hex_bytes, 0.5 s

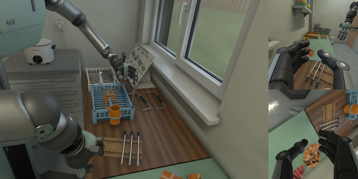R -94 451 361, 16 88 45, 11 -47 88, 25, tips 0 -23 145, 23 21 146, 0 20 146, -23 21 146. L 10 385 796, 39 2 -92, -92 2 -39, 20, tips 0 19 145, 23 -18 146, 0 -18 146, -23 -18 146. Base. Camera 689, 4 49 87, 100 -8 0

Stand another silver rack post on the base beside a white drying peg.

803806801800800800CB1800800800800800800800800800800800800A438068A578E608989D72800800800800800800800800800800800800800800800
